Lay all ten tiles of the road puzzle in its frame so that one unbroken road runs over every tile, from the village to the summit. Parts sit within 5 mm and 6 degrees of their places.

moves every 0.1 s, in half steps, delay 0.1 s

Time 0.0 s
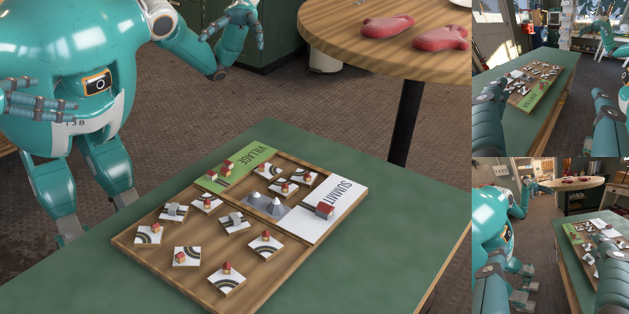C534 R416597448568533566568504427126t500425646i512574647m488574647e333637426 L500605541479529406403503522126t500575645i512426647m488426647e486655615

hold
B501498500
B505493501
B510486502
B515480503
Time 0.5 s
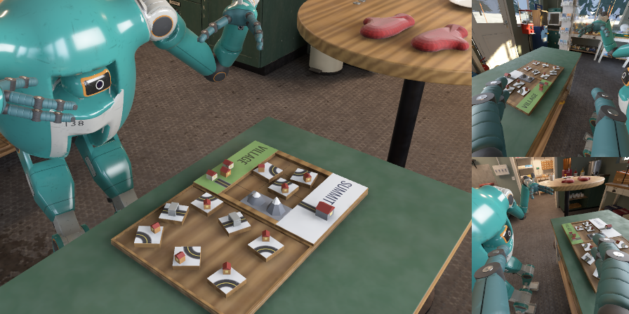C534 R416597445568533566568504427126t500425646i512574647m488574647e332636422 L499605539480528406403503522126t500575645i512426647m488426647e485655612

B520474504
B523470504
B524467505
B525466505
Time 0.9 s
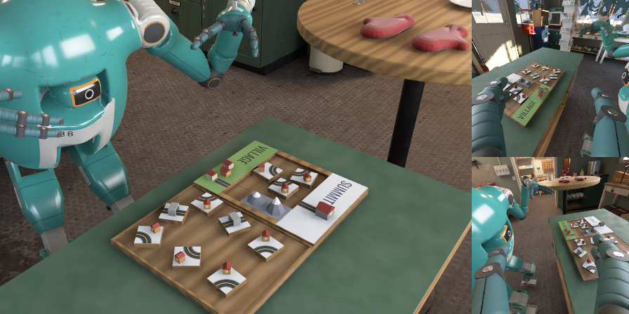C534 R413597430567533567569504428126t500425646i512574647m488574647e329636407 L495605524481528406402503521126t500575645i512426647m488426647e480655598

B525466505
B524468504
B522471504
B519476504
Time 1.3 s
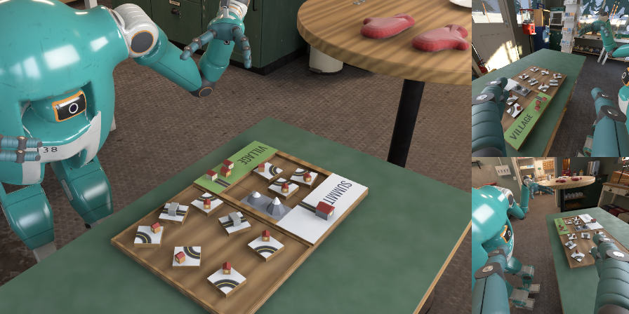C534 R410597413566533567570504429126t500425646i512574647m488574647e327636389 L491605509482529406402503520126t500575645i512426647m488426647e474655583

B514481503
B509487502
B505494501
hold
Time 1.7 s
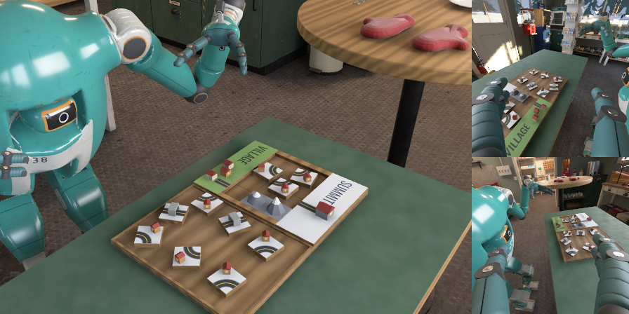C534 R408597406566533568571504429126t500425646i512574647m488574647e326636382 L489605502483529406402503519126t500575645i512426647m488426647e472655577

hold
hold
hold
hold
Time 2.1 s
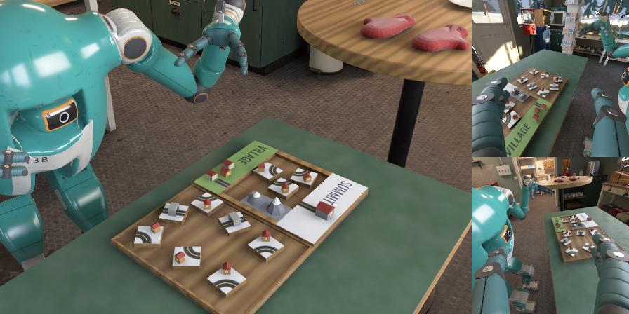C534 R409597406566533568571504429126t500425646i512574647m488574647e326637381 L489605503483528406402503519126t500575645i512426647m488426647e472655576

hold
hold
E504501
E523507
E551516
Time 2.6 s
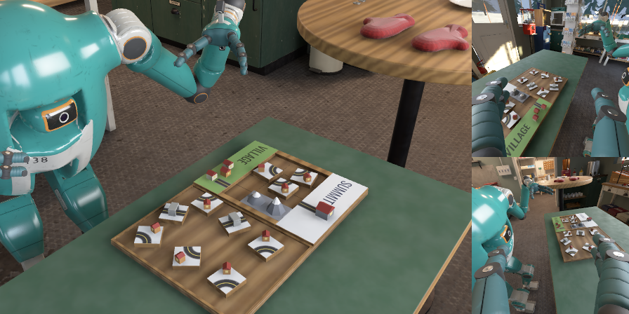C534 R409597406566533568571504429126t500425646i512574647m488574647e326637381 L489605502483529406402503519126t500575645i512426647m488426647e472655576

E573523
E576524
E556518
hold
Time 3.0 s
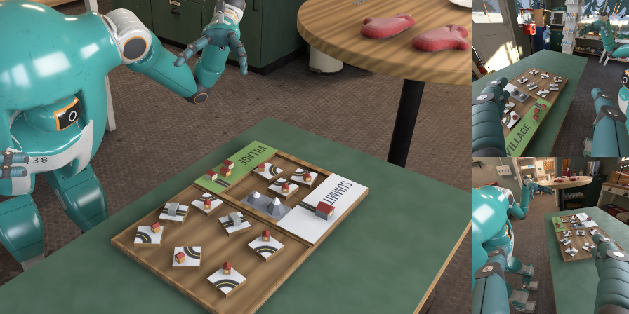C534 R409597406566533568571504429126t500425646i512574647m488574647e326637381 L489605502483529406402503519126t500575645i512426647m488426647e472655576

hold
hold
hold
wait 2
L503502497t500497500i500503500m500503500
